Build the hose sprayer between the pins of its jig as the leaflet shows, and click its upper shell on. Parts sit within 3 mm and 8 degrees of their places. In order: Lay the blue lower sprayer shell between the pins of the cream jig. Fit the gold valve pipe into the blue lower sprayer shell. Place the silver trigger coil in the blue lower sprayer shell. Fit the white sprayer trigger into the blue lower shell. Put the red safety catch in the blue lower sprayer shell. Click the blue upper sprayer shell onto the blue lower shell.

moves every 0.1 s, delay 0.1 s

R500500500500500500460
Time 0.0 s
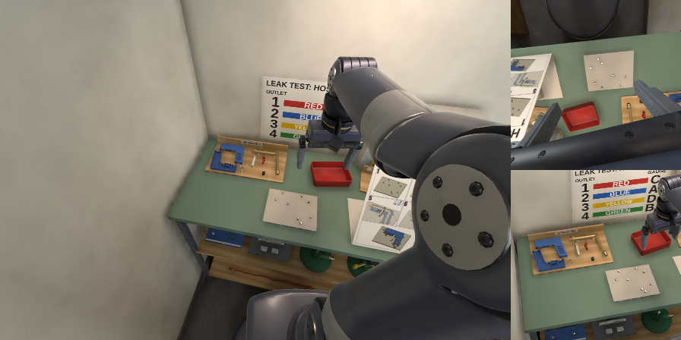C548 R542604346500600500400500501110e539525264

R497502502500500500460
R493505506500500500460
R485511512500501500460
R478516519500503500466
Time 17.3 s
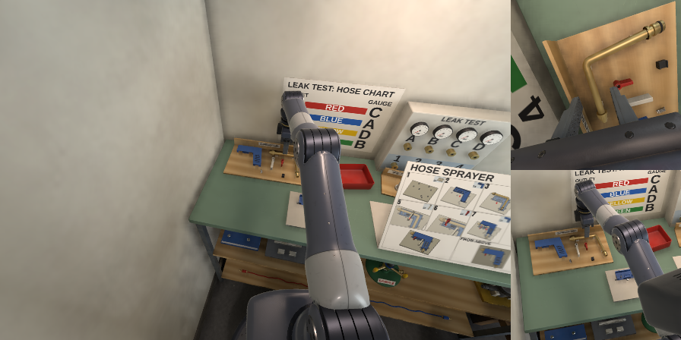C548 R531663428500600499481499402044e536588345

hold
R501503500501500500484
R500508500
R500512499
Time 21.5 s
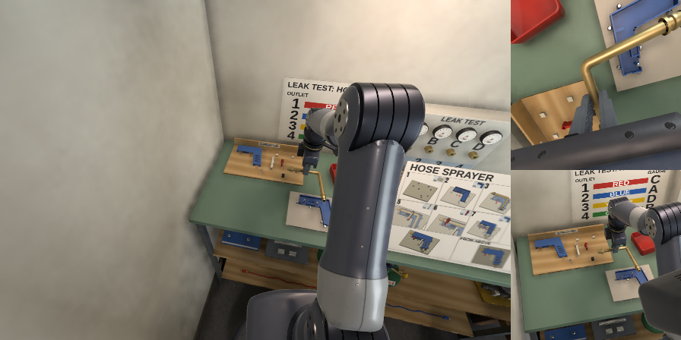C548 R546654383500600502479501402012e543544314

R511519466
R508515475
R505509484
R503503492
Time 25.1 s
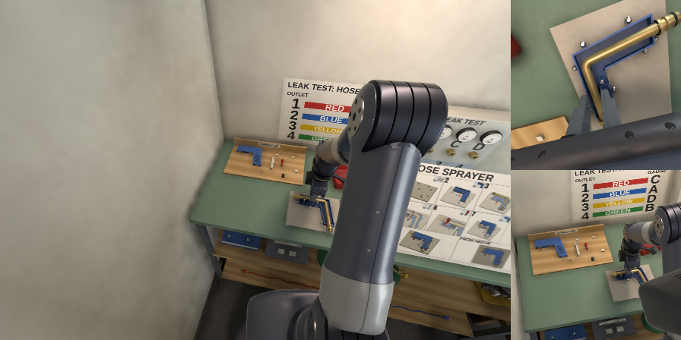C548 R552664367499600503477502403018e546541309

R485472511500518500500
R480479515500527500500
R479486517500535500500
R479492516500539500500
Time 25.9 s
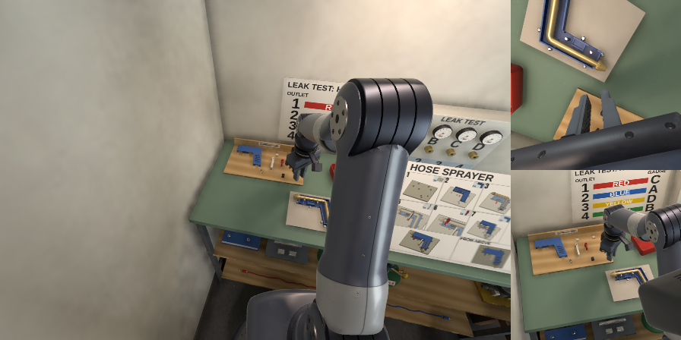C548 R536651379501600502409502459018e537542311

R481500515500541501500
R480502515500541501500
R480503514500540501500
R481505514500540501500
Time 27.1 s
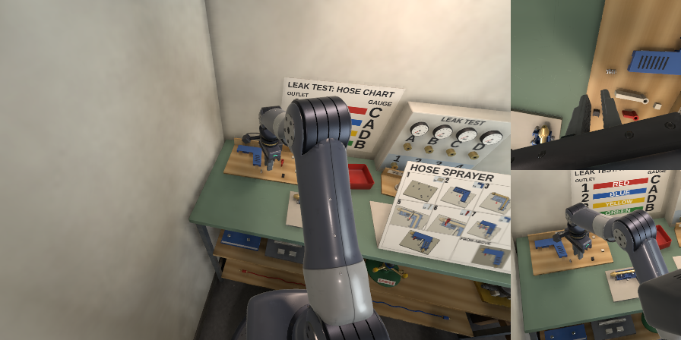C548 R508662399500600499478501598018e524561330

R485511511501505500500
R492506506
hold
hold
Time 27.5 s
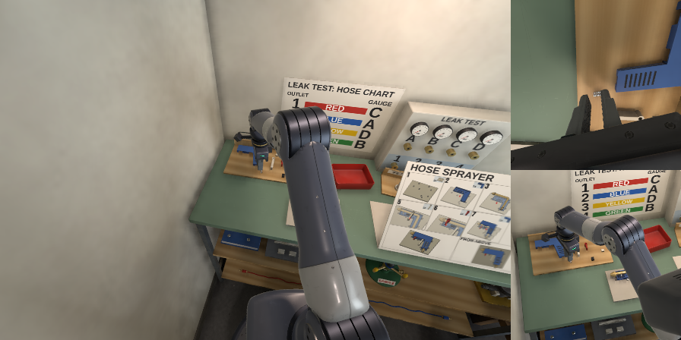C548 R502666404500600500486500599018e521566333

hold
hold
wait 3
R501501499500505500510
R502505499500511500500
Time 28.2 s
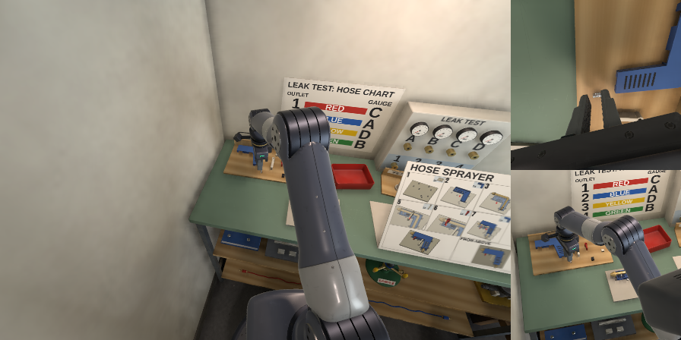C548 R502666404500600500487500599018e521566333

R502509500500513500500
R501510500499512500500
R501511499500507500500
R501511498500502500500
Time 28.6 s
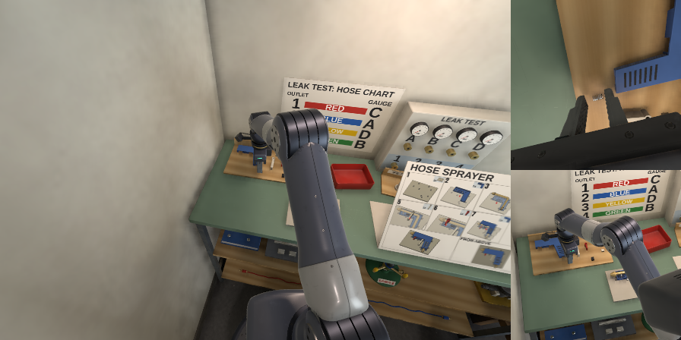C548 R503671404500600499505501600028e521568334

R500506498
R500502500
hold
R501500499
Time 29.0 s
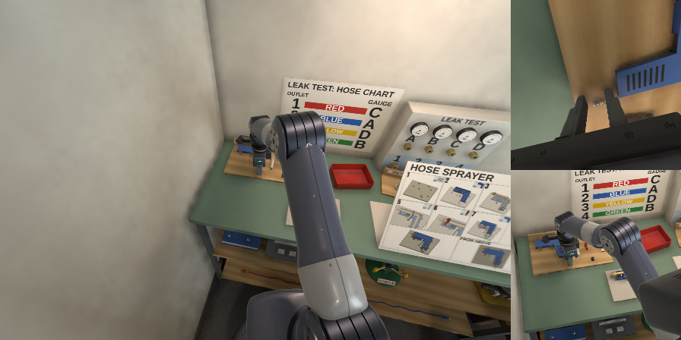C548 R503673404500600499505501600028e521569335

hold
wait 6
R500500498500500500472
hold
R501499499
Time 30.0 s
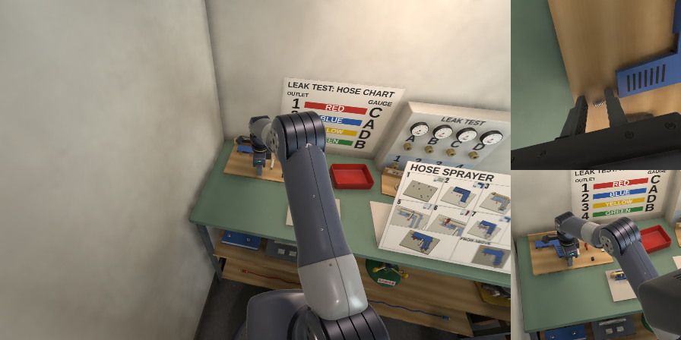C548 R503674404500600499505501600021e521569335

hold
hold
hold
R500496499
R500491499
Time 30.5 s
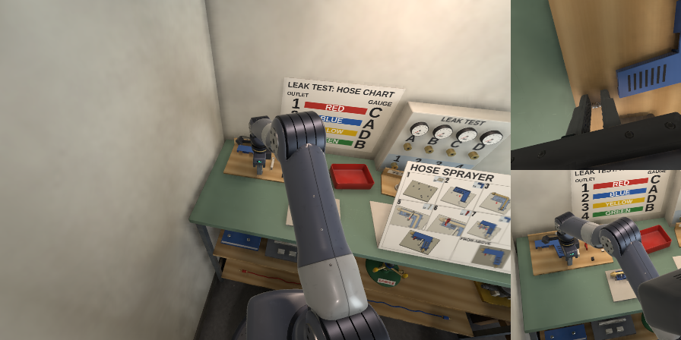C548 R503674404500600499505501600017e521569335

R501485499
R501480499
R501480499
R501485499
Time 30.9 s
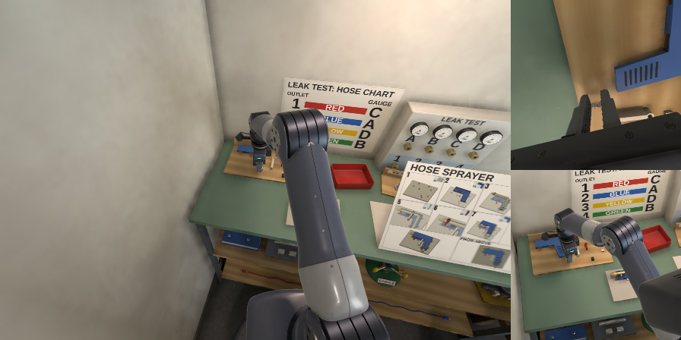C548 R503667404500600499505501600017e521566333

R501490499
hold
hold
R500499499
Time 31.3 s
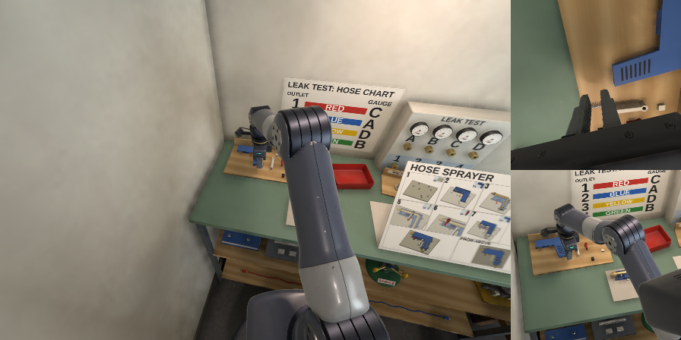C548 R503664404500600499505501600017e522565332

hold
R503497497
R508494493
R515488487501497500500
R522481479500492500500
R528477473500482500500
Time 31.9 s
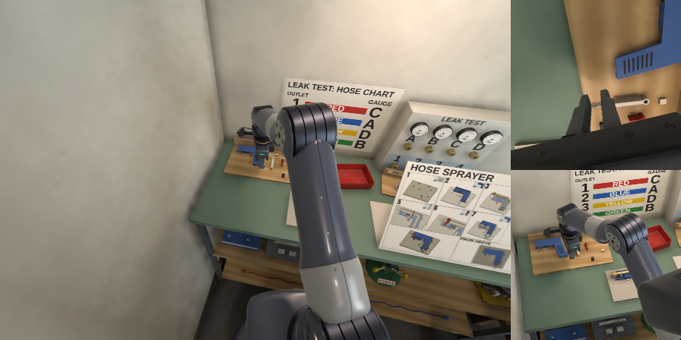C548 R507660400500600499501501600017e525557327

R532477470500471500500
R535480468500464500500
R536487467499461500500
R538495465499459499500
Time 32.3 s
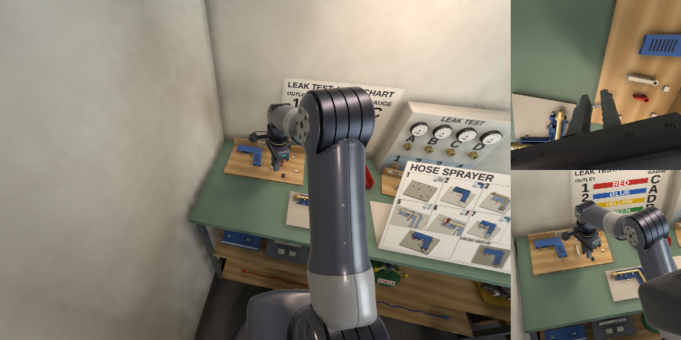C548 R521651387500600500457500590017e533545315

R537504466500460499500
R536512466500460500500
R535518467500462500500
R533521470500470500500
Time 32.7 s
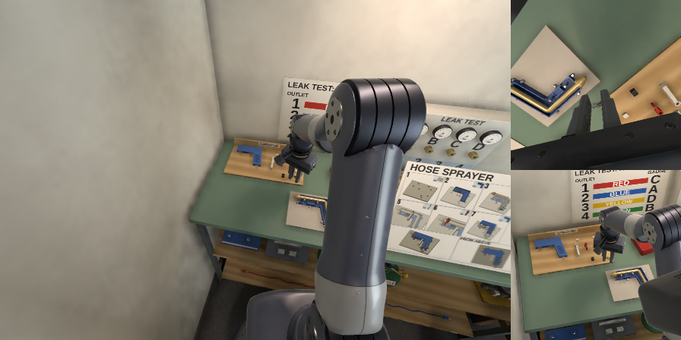C548 R537654372500600500413500549017e540540308

R529521473500482500500
R523519478499491499500
R515513485
R509506492500499500500
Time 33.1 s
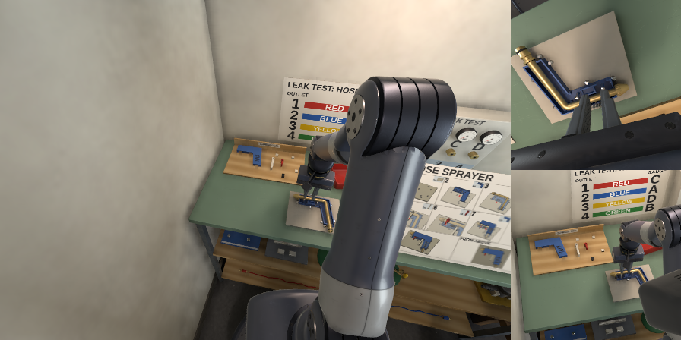C548 R548662363499600500404500527017e544539308

hold
hold
R500500500
hold
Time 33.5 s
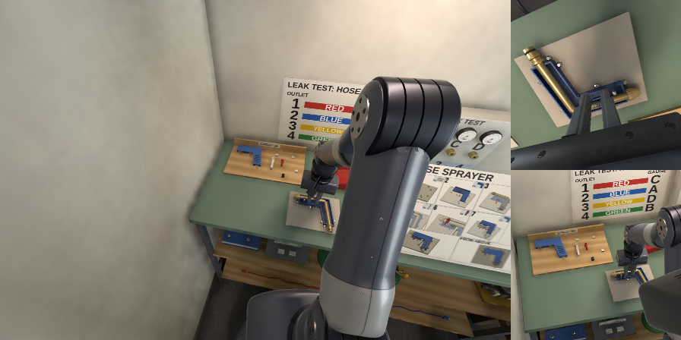C548 R550664361500600500403500526017e545540308

R500501499
R500504499
R500507499
R500508500
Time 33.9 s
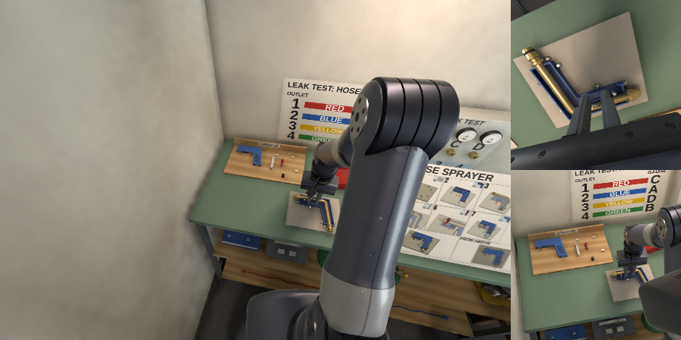C548 R550666360500600500403500526017e545540309

R500508500
R500508499
R500506499
R500507499
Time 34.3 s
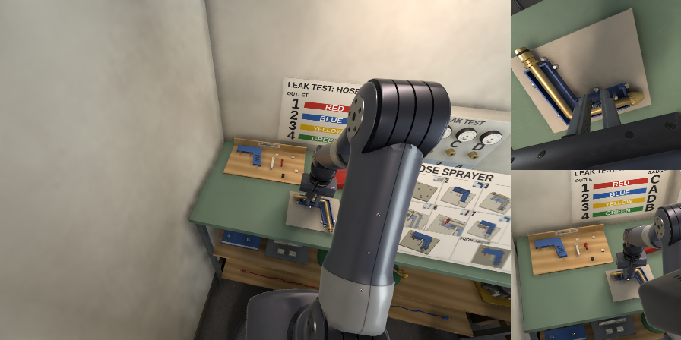C548 R550668361500600500403500526017e545541311

hold
R500508499
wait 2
R500506499
R500504499
hold
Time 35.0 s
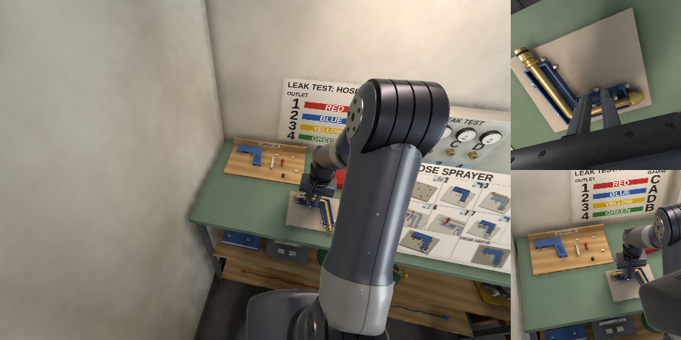C548 R550668361501600500403501526017e545541311

R499504499
R499506499
R500507500
hold
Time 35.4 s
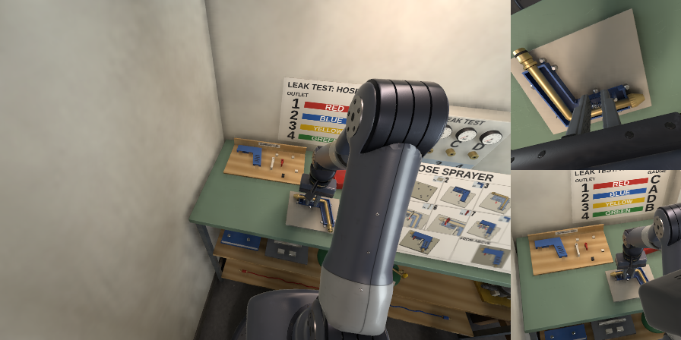C548 R550670360500600500403500526017e545542312

R500500499
hold
hold
R500500500500500500515
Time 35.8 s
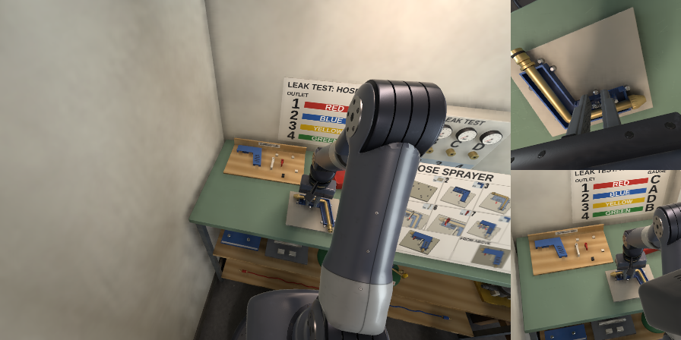C548 R550670361500600500403500526017e545542312

hold
R501500499500500500496
R499499498
R499497496
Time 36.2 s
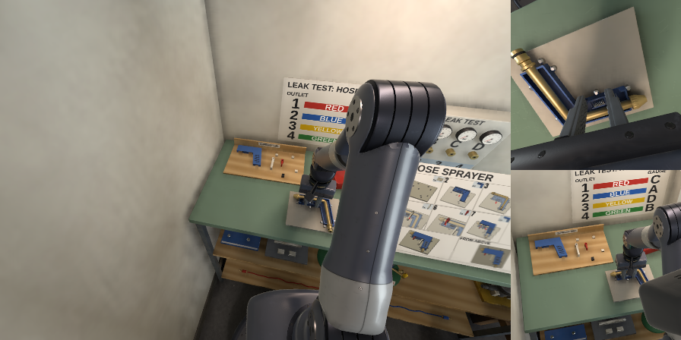C548 R550670360500600500403500526020e545542312

R500491497
R500483499
R499474502
R497469506
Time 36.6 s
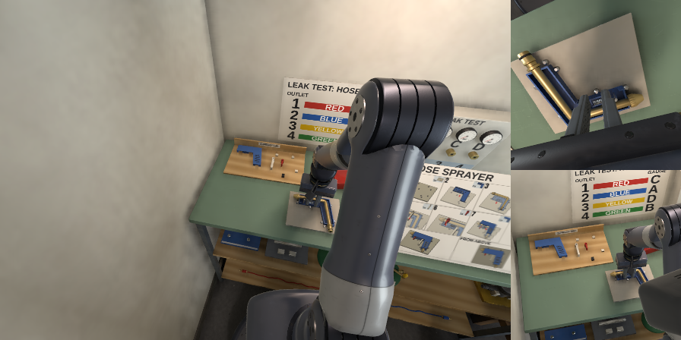C548 R550665360500600500403500526019e544539307

R491471517
R485477528500499500500
R480484537500498500500
R477489542500498500500
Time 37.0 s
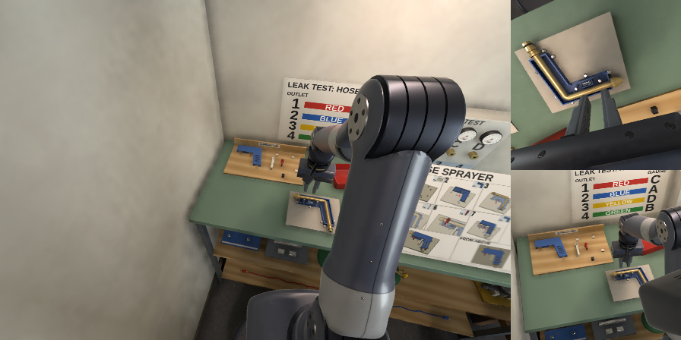C548 R545653369500600500403500525019e541539307

R475494545500498500500
R475498544500498500500
R475503544500498500500
R475508544500498501500
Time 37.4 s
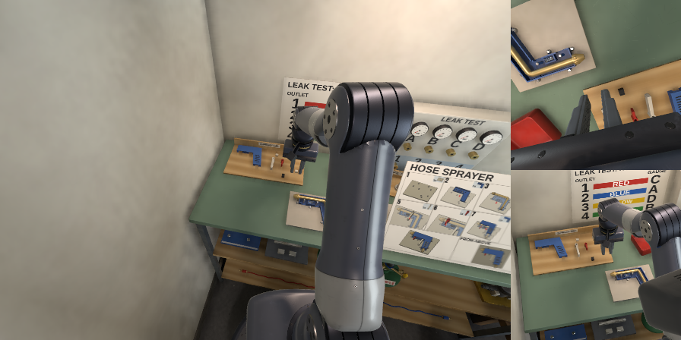C548 R533651389500600499402500522019e536549320

R475514543500498501500
R477518541
R480520536501499500500
R483519531
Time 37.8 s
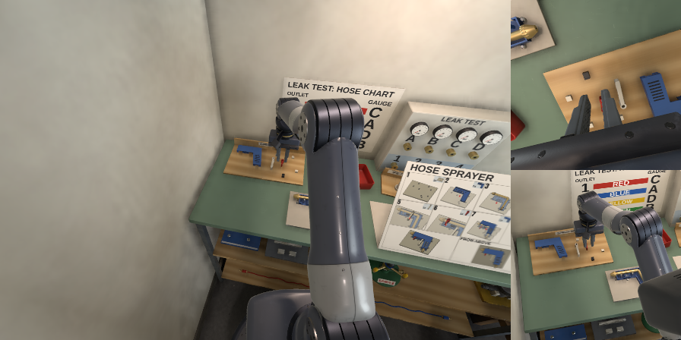C548 R522658408500600498402500520019e531565334

R487514522
R492509513
R497504505
R500501501
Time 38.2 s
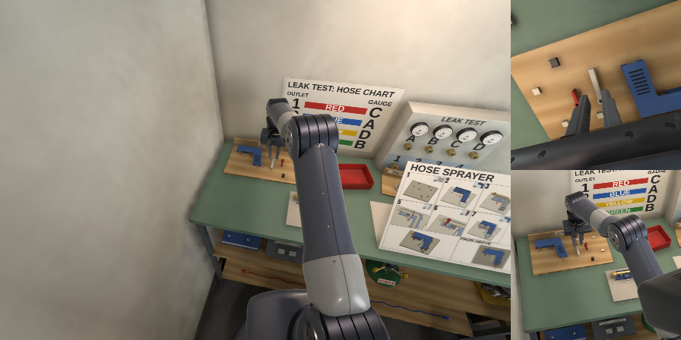C548 R517664416500600499402500519019e529573339

hold
hold
R501505499
R500512499
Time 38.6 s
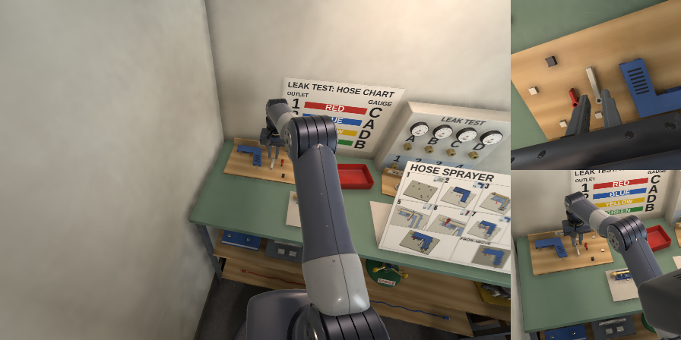C548 R517665416500600499402500519019e529574339

R500516499
R500515499
R501509499
R501504498
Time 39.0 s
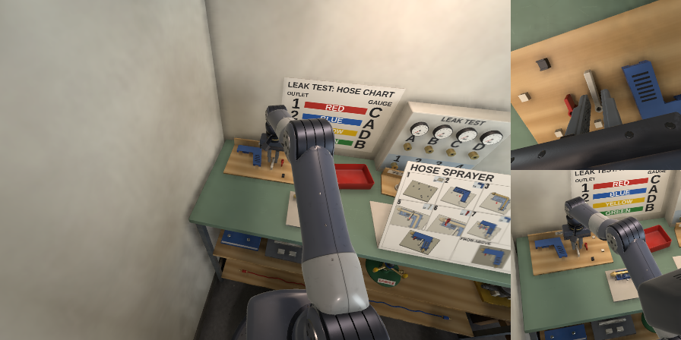C548 R517671416500600499402500519019e529577340

hold
hold
hold
R500499500500500501481
hold
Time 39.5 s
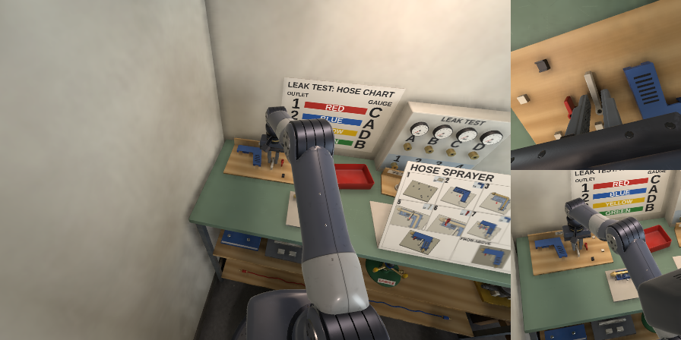C548 R517672416499600499402499519015e529577341

R501499499
hold
hold
hold
R501496499
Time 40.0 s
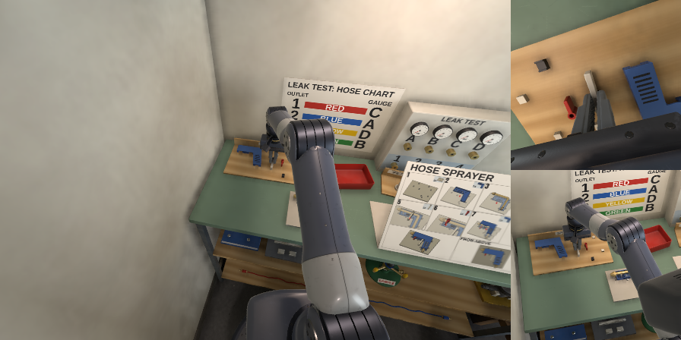C548 R517672416499600499402499519007e529577341

R501492499
R501486499
R500480499
R500479499
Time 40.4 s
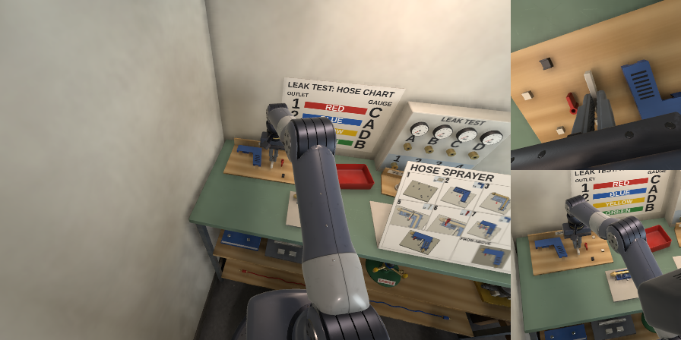C548 R517666416499600499402499519007e529575339

R500484499
R501490499
hold
hold
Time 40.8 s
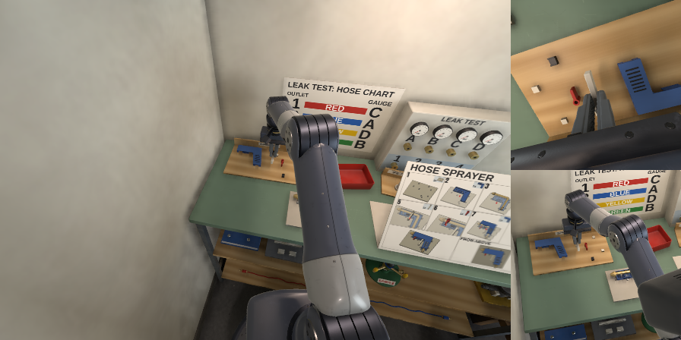C548 R517662416499600499402499519007e529573338

hold
hold
R504495493
R509490486
R515482476
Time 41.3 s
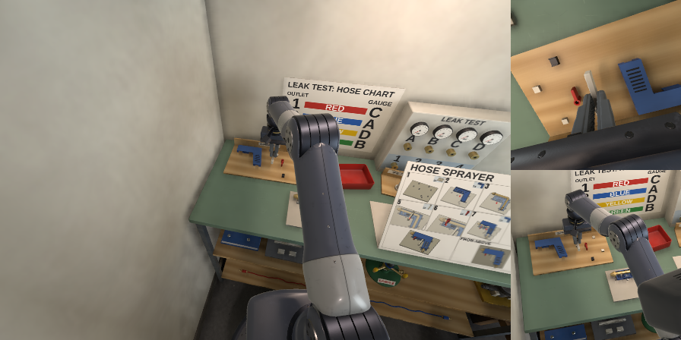C548 R518660414499600499402499519007e530569336

R520477468
R524475462
R527477457500501499500
R528482454
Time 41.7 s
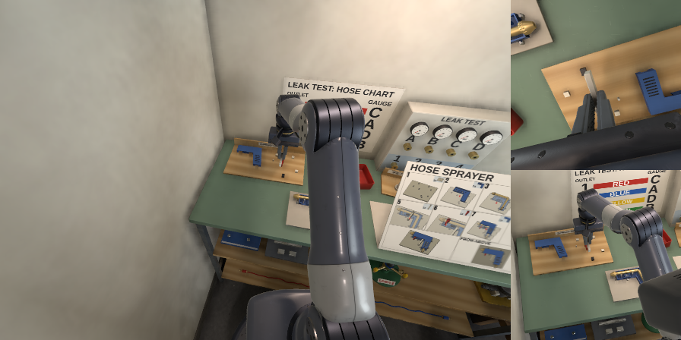C548 R527651400499600500402499520007e535552323

R529490453
R530500453
R529508454
R527516456499501500500
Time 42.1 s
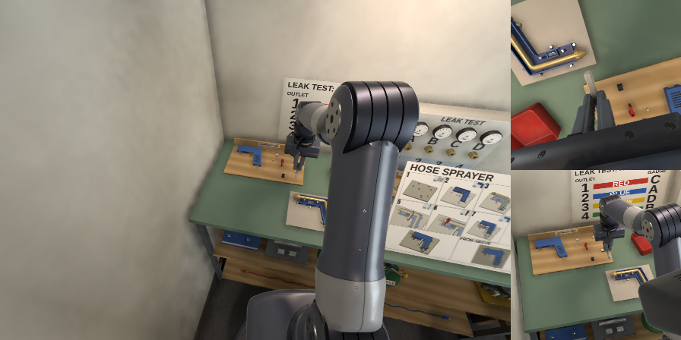C548 R540649380499600500402499520007e541541310

R526522457
R524523462
R521522467
R515516476
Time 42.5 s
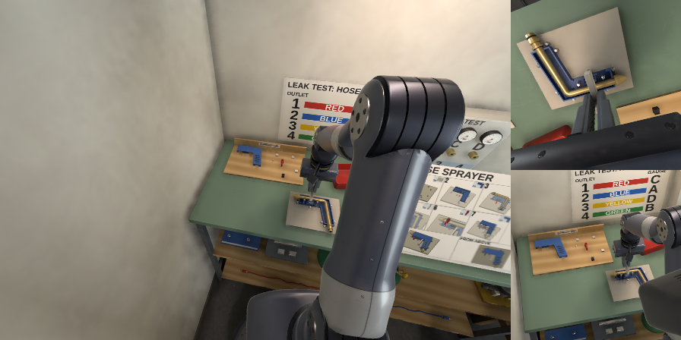C548 R551658363499600499402499521007e546538305

R509510484
R505505492
hold
hold
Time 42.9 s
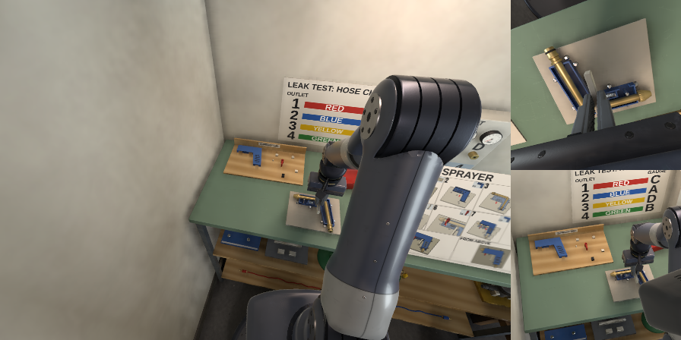C548 R555662357499600499402500521007e547538305

hold
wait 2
R499500500
hold
hold
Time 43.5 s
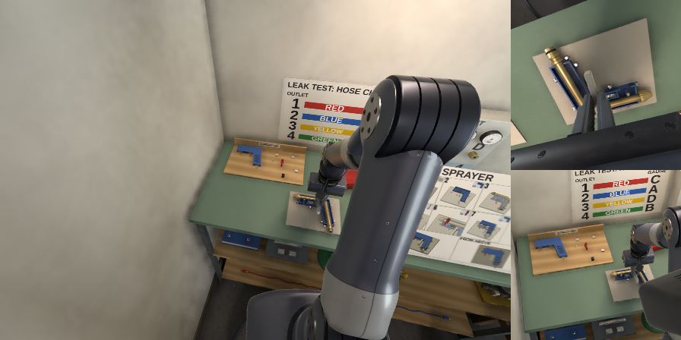C548 R555663357499600499402500521007e547538305

hold
R500504500
R500509501501500499500
R500511501
